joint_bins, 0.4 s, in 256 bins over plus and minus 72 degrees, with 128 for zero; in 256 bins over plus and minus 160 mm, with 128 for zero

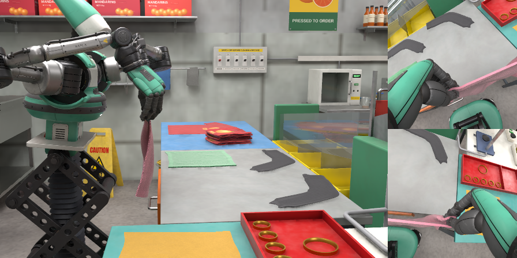R joints 85 119 -58 137 103 -78 47, 299 -363 1085, -18 29 -94, 91 -33 -27, 0, tips 15 44 124, 23 51 126, 7 54 127, -12 47 122, -28 49 110. L joints 106 7 -77 115 81 -96 113, 295 -139 1085, -26 -21 -94, -97 0 26, 0, tips 14 -40 125, 22 -51 126, 2 -48 126, -12 -47 122, -27 -49 110. Torso joints 263. Base. Camera 349 -1511 1240, 7 98 -17, 100 -7 0

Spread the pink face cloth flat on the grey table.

128 128 128 128 128 128 128 0 128 128 128 128 128 128 128 128 128 128 128 128 128 128 128 128 128 128 128 128 128 128 1 128 128 128 128 128 128 128 128 128 128 128 128 128 128 128 128 128 128 128
